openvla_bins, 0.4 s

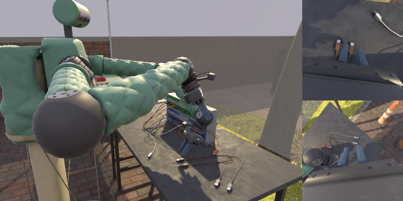R 220 58 778, 51 85 15, -19 28 -94, 24. L 161 261 1016, -50 85 14, -19 -27 94, 24. Base. Camera 590, -2 -96 -28

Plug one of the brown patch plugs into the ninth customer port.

128 128 128 128 128 128 55 128 156 136 127 127 126 55 128 128 128
